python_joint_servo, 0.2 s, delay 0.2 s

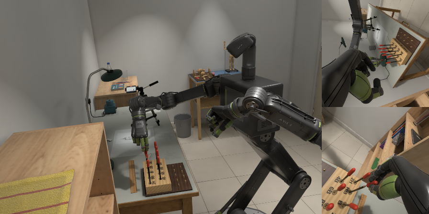R joints 73 23 -58 73 87 -78 -34, 558 -48 233, -1 -1 -100, 22 98 -1, 3, tips 15 37 124, 23 54 125, 6 56 125, -10 43 56, -22 42 51. L joints 39 85 -6 122 127 -70 -81, 373 262 401, 65 -18 -74, 28 96 2, 10, tips 18 -29 106, 18 -64 108, 7 -44 74, -10 -40 66, -21 -39 60. Torso joints 414. Base. Camera 788 1033 837, -27 -90 -34, -94 32 -8
right.servo_j([1.275, 0.397, -1.009, 1.277, 1.520, -1.370, -0.589])
right.gripper.move(0.003)
right.move_thumb(0.015, 0.037, 0.124)
right.move_index(0.023, 0.054, 0.125)
right.move_middle(0.006, 0.056, 0.125)
right.move_ring(-0.010, 0.043, 0.056)
right.move_little(-0.022, 0.042, 0.051)
left.servo_j([0.676, 1.485, -0.112, 2.138, 2.214, -1.225, -1.416])
left.gripper.move(0.010)
left.move_thumb(0.018, -0.029, 0.106)
left.move_index(0.018, -0.064, 0.108)
left.move_middle(0.007, -0.044, 0.074)
left.move_ring(-0.010, -0.040, 0.066)
left.move_little(-0.021, -0.039, 0.060)
torso.move(0.414)
base.move(0.000, 0.000, 0.000)

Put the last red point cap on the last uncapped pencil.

right.servo_j([1.255, 0.402, -1.011, 1.282, 1.512, -1.355, -0.596])
right.gripper.move(0.000)
right.move_thumb(0.016, 0.050, 0.119)
right.move_index(0.021, 0.047, 0.122)
right.move_middle(0.006, 0.048, 0.121)
right.move_little(-0.021, 0.041, 0.051)
left.move_index(0.018, -0.064, 0.107)
left.move_middle(0.006, -0.043, 0.074)
